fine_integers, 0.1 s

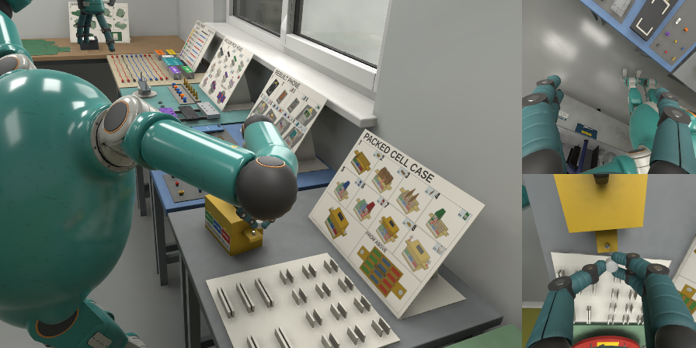R 280 -368 112, 3 -2 -100, 93 -37 4, 5, tips 0 -11 143, 12 12 145, -12 11 145. L 371 356 404, 0 -1 -100, 0 -100 1, 126, tips 0 75 145, 12 -74 147, -12 -74 147. Base. Camera -418 -883 696, 71 53 -46, 61 -79 5
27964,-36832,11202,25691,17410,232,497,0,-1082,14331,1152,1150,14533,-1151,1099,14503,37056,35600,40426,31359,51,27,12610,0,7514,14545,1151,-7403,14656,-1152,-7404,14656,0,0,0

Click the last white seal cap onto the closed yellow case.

27982,-36844,11228,25689,17405,241,0,0,1247,13047,1151,-930,13531,-1151,-901,13603,37029,35581,40474,31360,48,35,12610,0,7514,14545,1151,-7403,14656,-1152,-7404,14656,-14,-3,-1
